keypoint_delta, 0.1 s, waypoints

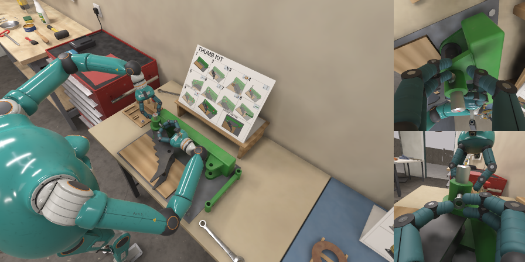R -161 777 704, -74 0 67, 66 -20 72, 12, tips 0 -17 130, 12 12 131, -12 12 131. L -209 771 781, 31 91 -29, 89 -17 43, 23, tips 0 20 146, 12 -20 146, -12 -20 147. Base. Camera 900, 0 75 66, 100 0 0

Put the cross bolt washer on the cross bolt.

R498499504508500509492504491t500504498i500498499m500498499 L500501500495500498503498502t500499500i500499500m500500500 B500500500
